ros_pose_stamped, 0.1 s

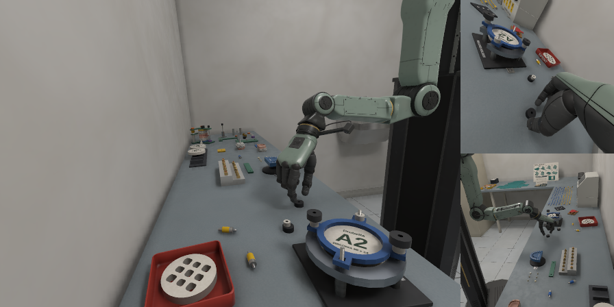R 507 -58 38, 0 0 -100, 98 17 0, 20, tips 20 29 149, 20 83 150, 8 52 89, -13 48 80. Camera 929 355 317, -44 -86 -25, -88 48 -8
pose: {position: {x: 0.5070, y: -0.0578, z: 0.0381}, orientation: {x: -0.643, y: -0.766, z: -0.001, w: 0.001}}
gripper: {position: 0.0196}
thumb: {thumb_x: 0.0196, thumb_y: 0.0290, thumb_z: 0.1490}
index: {index_x: 0.0199, index_y: 0.0832, index_z: 0.1501}
middle: {middle_x: 0.0083, middle_y: 0.0522, middle_z: 0.0894}
ring: {ring_x: -0.0135, ring_y: 0.0484, ring_z: 0.0798}

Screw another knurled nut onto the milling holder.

pose: {position: {x: 0.5075, y: -0.0582, z: 0.0361}, orientation: {x: -0.643, y: -0.766, z: -0.001, w: 0.001}}
gripper: {position: 0.0194}
thumb: {thumb_x: 0.0198, thumb_y: 0.0289, thumb_z: 0.1490}
index: {index_x: 0.0196, index_y: 0.0834, index_z: 0.1500}
middle: {middle_x: 0.0082, middle_y: 0.0525, middle_z: 0.0888}
ring: {ring_x: -0.0135, ring_y: 0.0485, ring_z: 0.0799}
